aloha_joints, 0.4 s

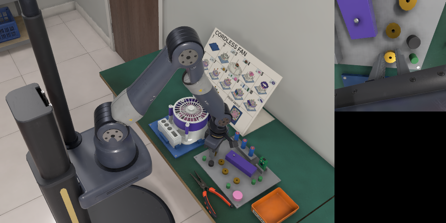R joints 23 46 104 0 31 -135, 414 -148 15, 0 0 -100, -93 -37 0, 22. Torso joints 468. Base. Camera -215 -755 1128, 38 58 -72, 84 -55 1
[0.399, 0.797, 1.811, 0.005, 0.537, -2.354, 0.20, 0.468, 0.000, 0.000, 0.000]

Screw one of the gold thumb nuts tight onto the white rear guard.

[0.371, 0.655, 1.835, 0.004, 0.654, -2.364, 0.00, 0.469, 0.000, 0.000, 0.000]
